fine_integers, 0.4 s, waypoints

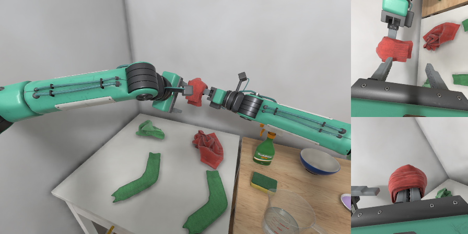R 751 64 1154, 41 91 9, 84 -33 -43, 4. L 657 105 1149, 76 -34 -55, -50 23 -84, 75. Base. Head 12 32. Camera 144 19 1403, 83 18 -53, 21 -98 0
75143,6448,115387,-15162,-5591,-12307,412,65731,10508,114877,-12914,20040,-10768,7535,0,0,0,2100,5588

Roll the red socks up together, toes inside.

75179,6476,115384,-15302,-4670,-11436,441,66425,10947,117463,-13459,20896,-9799,10465,3,-2,-3,2100,5590
